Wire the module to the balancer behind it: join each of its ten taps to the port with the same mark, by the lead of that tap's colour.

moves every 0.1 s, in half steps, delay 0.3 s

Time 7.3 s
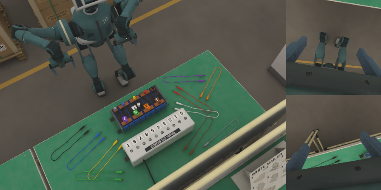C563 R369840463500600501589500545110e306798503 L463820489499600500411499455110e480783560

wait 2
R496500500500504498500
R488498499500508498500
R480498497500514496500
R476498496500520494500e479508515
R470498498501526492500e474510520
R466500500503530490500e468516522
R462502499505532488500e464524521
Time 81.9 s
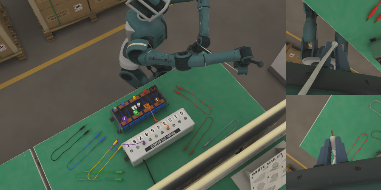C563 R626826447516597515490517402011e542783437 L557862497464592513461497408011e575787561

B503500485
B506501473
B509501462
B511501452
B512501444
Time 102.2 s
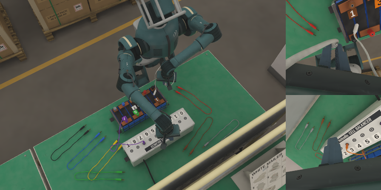C563 R526833351521598499402521496000e468789410 L521851444498599514400497507011e581779479

hold
hold
hold
hold
hold
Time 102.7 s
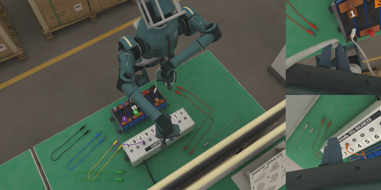C563 R526833351521598499402521496000e468789410 L521851444498599514400497507011e581779479

hold
hold
hold
hold
hold
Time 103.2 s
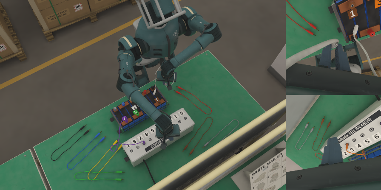C563 R526833351521598499402521496000e468789410 L521851444498599514400497507011e581779479

hold
hold
hold
hold
hold
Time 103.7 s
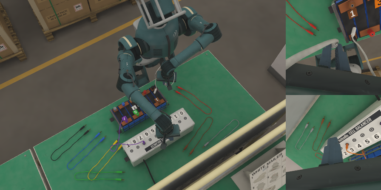C563 R526833351521598499402521496000e468789410 L521851444498599514400497507011e581779479

hold
hold
hold
hold
hold
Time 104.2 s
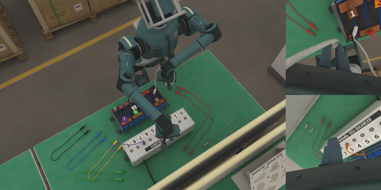C563 R526833351521598499402521496000e468789410 L521851444498599514400497507011e581779479

hold
hold
hold
hold
hold
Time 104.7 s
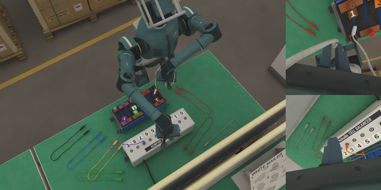C563 R526833351521598499402521496000e468789410 L521851444498599514400497507011e581779479

hold
hold
hold
hold
hold
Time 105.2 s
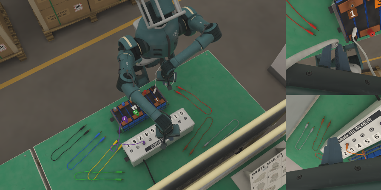C563 R526833351521598499402521496000e468789410 L521851444498599514400497507011e581779479

hold
hold
hold
hold
hold
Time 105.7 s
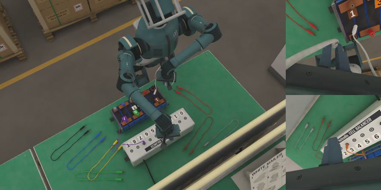C563 R526833351521598499402521496000e468789410 L521851444498599514400497507011e581779479

hold
hold
hold
hold
hold
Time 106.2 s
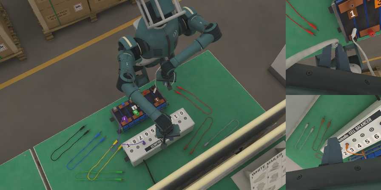C563 R526833351521598499402521496000e468789410 L521851444498599514400497507011e581779479

hold
hold
hold
hold
hold
